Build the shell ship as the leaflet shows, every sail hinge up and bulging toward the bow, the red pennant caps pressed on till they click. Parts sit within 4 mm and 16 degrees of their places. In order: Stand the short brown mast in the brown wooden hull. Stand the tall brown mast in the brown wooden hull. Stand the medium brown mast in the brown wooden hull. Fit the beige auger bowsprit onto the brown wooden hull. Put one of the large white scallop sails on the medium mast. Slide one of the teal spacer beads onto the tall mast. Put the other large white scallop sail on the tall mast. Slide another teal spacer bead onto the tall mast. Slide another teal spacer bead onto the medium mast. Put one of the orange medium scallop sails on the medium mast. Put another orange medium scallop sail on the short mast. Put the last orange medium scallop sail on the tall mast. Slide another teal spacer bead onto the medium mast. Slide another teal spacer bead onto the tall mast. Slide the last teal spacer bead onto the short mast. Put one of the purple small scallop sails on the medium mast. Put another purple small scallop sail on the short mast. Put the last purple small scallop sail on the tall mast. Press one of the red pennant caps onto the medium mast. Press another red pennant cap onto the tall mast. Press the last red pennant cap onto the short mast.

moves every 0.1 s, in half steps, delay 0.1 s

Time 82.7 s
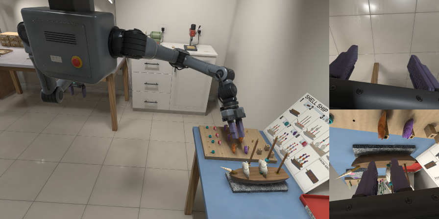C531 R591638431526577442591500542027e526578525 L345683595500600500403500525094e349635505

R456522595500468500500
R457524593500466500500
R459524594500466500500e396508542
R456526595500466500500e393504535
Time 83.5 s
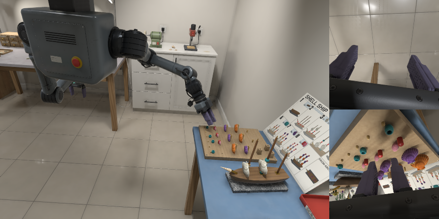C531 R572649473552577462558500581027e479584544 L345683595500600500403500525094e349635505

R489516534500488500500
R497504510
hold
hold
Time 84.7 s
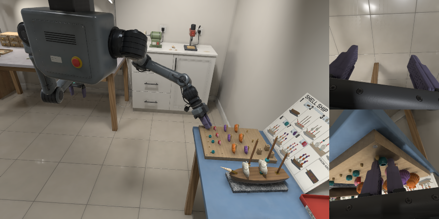C531 R572660478554577466553500585015e471590541 L345683595500600500403500525094e349635505

hold
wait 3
R500488500e504488505
R501472496e508480509
R509454474e525484506
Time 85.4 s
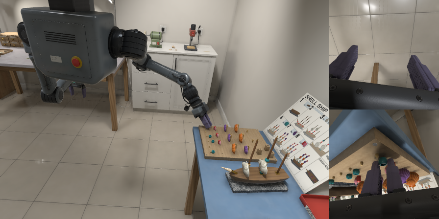C531 R572658478554577466553500585015e472589541 L345683595500600500403500525094e349635505

R519444449e548488503
R523442430500506500500e570486500
R525444421500514500500
R523444420500522500500
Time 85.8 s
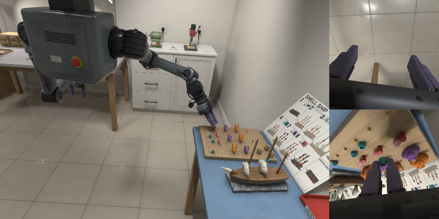C531 R576646466553577464556500583015e481586542 L345683595500600500403500525094e349635505

R521446418500528500500
R521448416500530500500
R522446414500530500500
R519448414500530500500
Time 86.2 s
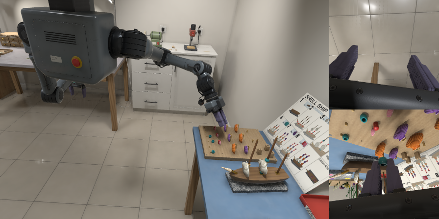C531 R581634447545577454572500569015e501581539 L345683595500600500403500525094e349635505

R517448415500532500500e588460463
R517448415500530500500e584460458
R517450415500530500500
R517450415500530500500
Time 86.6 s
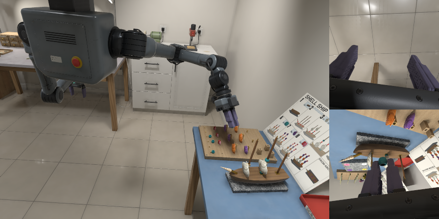C531 R585622428532577445586500550015e521573531 L345683595500600500403500525094e349635505

R515450414500530500500
R515452414500530500500
R515452414500528500500
R513452412500528500500
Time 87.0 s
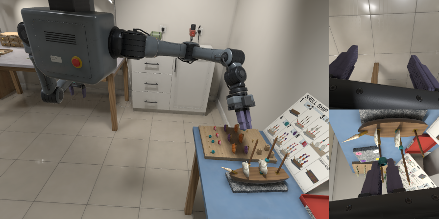C531 R588611408518577439596500529015e537566517 L345683595500600500403500525094e349635505

R512456414498528499500
R511466426498524499500
R508478443500518500500
R506490469
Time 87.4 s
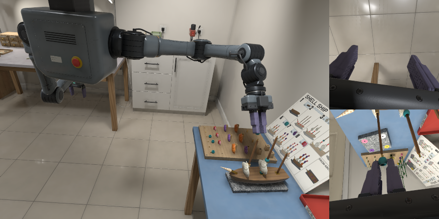C531 R590602391506577436600500509015e548559500 L345683595500600500403500525094e349635505

R502496491
hold
hold
R498512499
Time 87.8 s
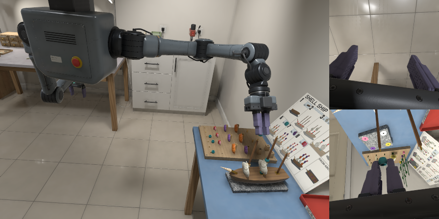C531 R591602388505577436600500508015e550557496 L345683595500600500403500525094e349635505

R496524499
R496524502
R499520502
R500518500
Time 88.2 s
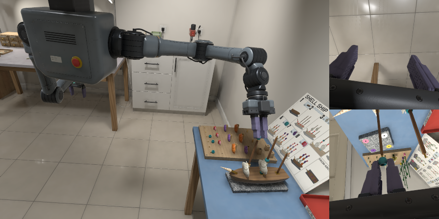C531 R590606388505577436600500508015e550559496 L345683595500600500403500525094e349635505

R500522500
R500542500
R502564501
R502574501
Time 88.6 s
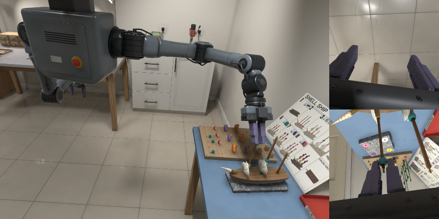C531 R590614388505577436600500507015e549561497 L345683595500600500403500525094e349635505

R502576501
R500574500
R500570500
R500548500
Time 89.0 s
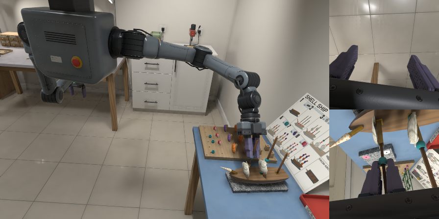C531 R590631388505577436600500507015e549567496 L345683595500600500403500525094e349635505

R500526500500502500512
R502512501
hold
R500502500
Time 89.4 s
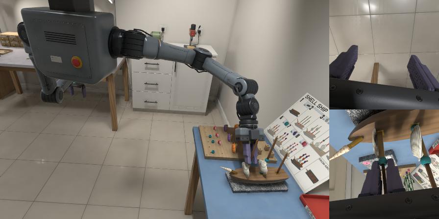C531 R591636388504577436600500507015e548569495 L345683595500600500403500525094e349635505

hold
hold
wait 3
R500496530
R500494563500502500506
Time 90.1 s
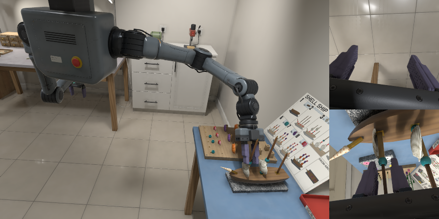C531 R591636388504577436600500507027e548569495 L345683595500600500403500525094e349635505

R509498587
R516502595500504500500
R523506595
R531512596500504500500e481480538
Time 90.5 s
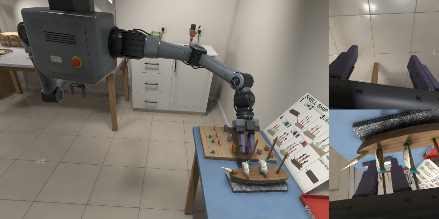C531 R592636406503577436600500505027e543568507 L345683595500600500403500525094e349635505

R532514594499506502500
R532516594500506500500
R532518594500504500500
R532520594500504500500
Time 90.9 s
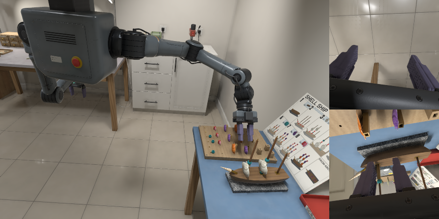C531 R600639427501577436600500501033e540564514 L345683595500600500403500525094e349635505

R532524594500504500500
R527526590500504500500
R522524577
R515522559500502500500
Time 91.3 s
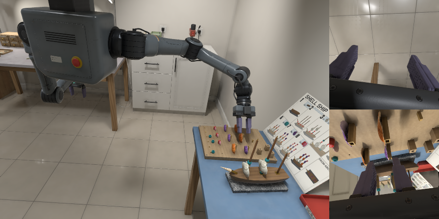C531 R606644448498576435600500498033e539562515 L345683595500600500403500525094e349635505

R509514532
R503504510
hold
hold
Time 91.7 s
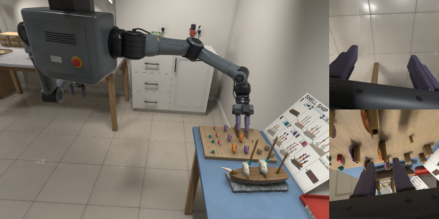C531 R609647456498576435600500497033e540562514 L345683595500600500403500525094e349635505

R499522494
R500544487
R499548484
R498542489503500500467
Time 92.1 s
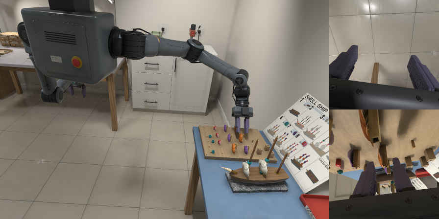C531 R608652455498576435600500497033e541565512 L345683595500600500403500525094e349635505

R499528492
R500514497
hold
hold
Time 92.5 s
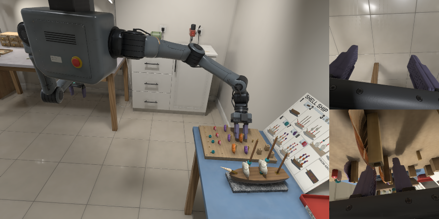C531 R608658453498577436600500497030e541568510 L345683595500600500403500525094e349635505

hold
hold
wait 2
R500492500
R500480500
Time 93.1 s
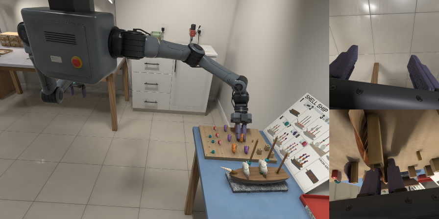C531 R608658453498577436600500497017e541568510 L345683595500600500403500525094e349635505

R500466500
R500454497
R498440476e496466515
R495434454e498466509
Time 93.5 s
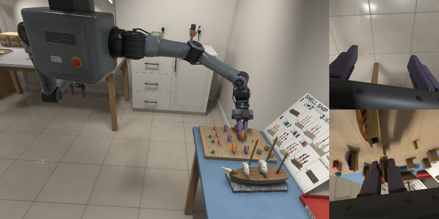C531 R608651453498577436600500497017e541564512 L345683595500600500403500525094e349635505

R491432438e498474506
R486432429497498500500e495480506
R481434428497496500500
R480436427500496500500
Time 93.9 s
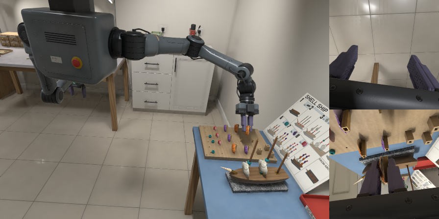C531 R606636440499577436600500498017e540558514 L345683595500600500403500525094e349635505

R478438426500496500500
R477436425500496500500
R475438426500496500500
R474440425499496502500
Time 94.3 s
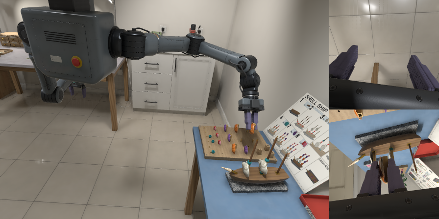C531 R601622424501577436600500501017e541555513 L345683595500600500403500525094e349635505

R472442424499496502500
R472442424
R471446423500498500500
R471452423500496500500
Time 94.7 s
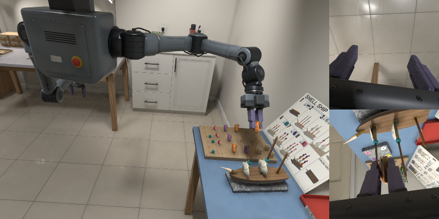C531 R595608407502577436600500504017e544553508 L345683595500600500403500525094e349635505

R475466431500496500500
R482480444
R491490468
hold
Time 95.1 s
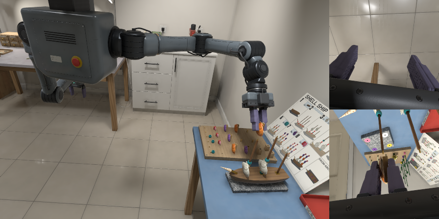C531 R589600392504577436600500507017e549552500 L345683595500600500403500525094e349635505

hold
hold
R499512502498498499500
R499526502
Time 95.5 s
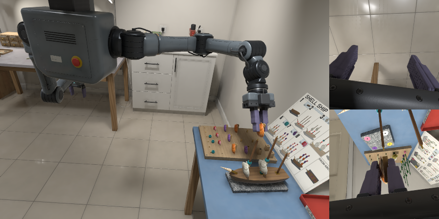C531 R589600391504577436600500507017e549552499 L345683595500600500403500525094e349635505

R499536502
R500544500
R500564500
R502586501
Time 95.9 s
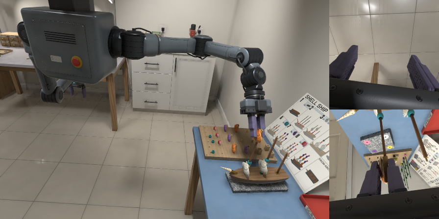C531 R589608391505576436600500507017e548555500 L345683595500600500403500525094e349635505

R502598501
R500592500e502524491
R500560500
R502530501500500500516
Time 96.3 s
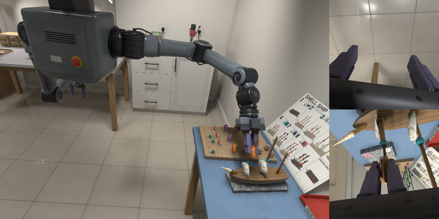C531 R589628391505576436600500507017e548561499 L345683595500600500403500525094e349635505

R502512501
R500504500
hold
R500500500
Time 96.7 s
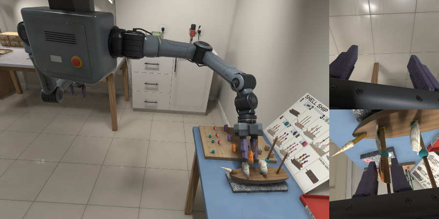C531 R589632391505576436600500507033e548562498 L345683595500600500403500525094e349635505

hold
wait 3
R498498529502500501500
R497498560503502500500
R502508584503504500500
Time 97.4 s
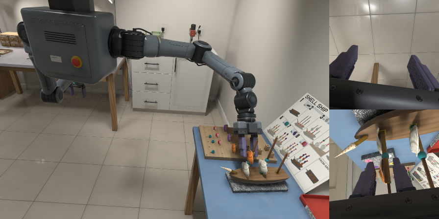C531 R589632395505577436600500507033e548562500 L345683595500600500403500525094e349635505

R505520594504506501500
R507528593506506502500
R511536591507508500500
R511542591506508499500
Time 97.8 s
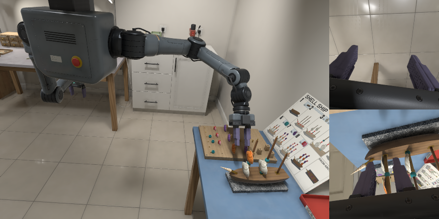C531 R591636415502579439600500503033e542560511 L345683595500600500403500525094e349635505

R508544586504506501500
R506540575504504501500
R503532555504504501500e493490510
R501516528
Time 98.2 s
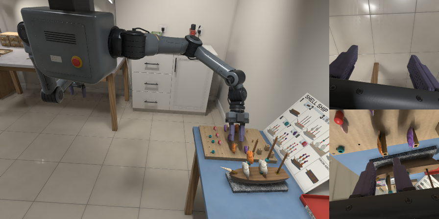C531 R592645433499581442600500498033e538559517 L345683595500600500403500525094e349635505

R501504508
hold
hold
R500522493501500498500
R501544488
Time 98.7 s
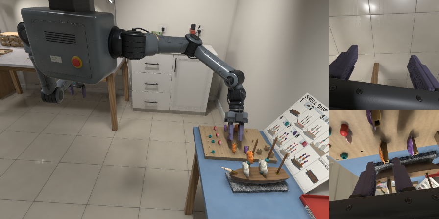C531 R593647436498582442600500498033e538558517 L345683595500600500403500525094e349635505

R501548486
R500542490500500500467
R500528493
R501514496
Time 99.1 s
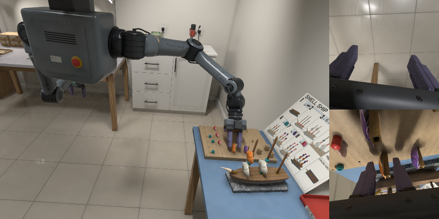C531 R593657433498582443600500497033e540564514 L345683595500600500403500525094e349635505

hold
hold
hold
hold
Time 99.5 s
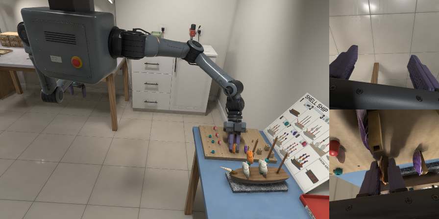C531 R593658432499582443600500497018e540565513 L345683595500600500403500525094e349635505

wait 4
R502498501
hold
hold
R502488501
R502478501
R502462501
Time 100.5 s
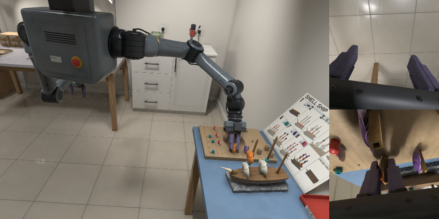C531 R593657432498582443600500497018e540565513 L345683595500600500403500525094e349635505

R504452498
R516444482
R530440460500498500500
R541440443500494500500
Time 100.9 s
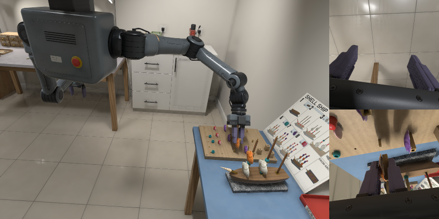C531 R595646430499582443600500498018e540560514 L345683595500600500403500525094e349635505

R548442436500492500500
R551446436500494500500
R551450436500494500500
R552450431500492500500
